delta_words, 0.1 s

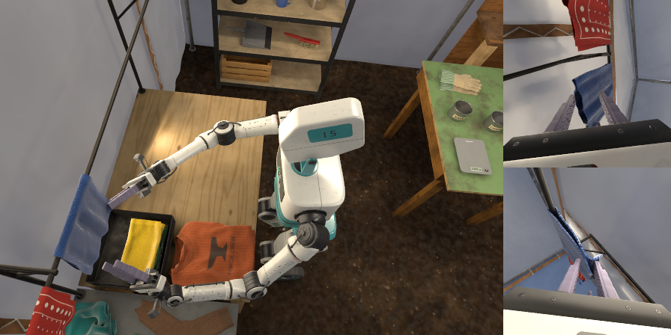R -409 1060 384, -48 -44 -76, -71 70 4, 33. L -376 1103 203, -66 -70 26, 72 -69 -3, 58. Base. Camera 2304, 5 89 45, 100 -6 0

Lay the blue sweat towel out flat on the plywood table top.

R down 2 tipaway 0 L right 0 open 1 B500500500
